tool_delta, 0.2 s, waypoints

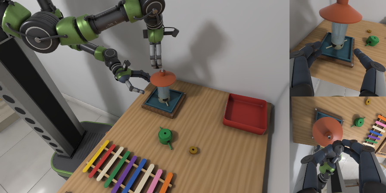R 7 362 577, -2 98 -21, -14 -21 -97, 21, tips 0 -19 144, 12 18 145, -12 19 146. L -63 506 623, 86 41 -31, -34 0 -94, 82, tips 0 50 145, 12 -49 147, -12 -49 147. Base. Camera 606, -9 68 73, 99 13 0

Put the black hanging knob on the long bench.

R465538534503497515485t500520492i500484494m500483494 L502500517500502500501t500499500i500500500m500500500 B500500500
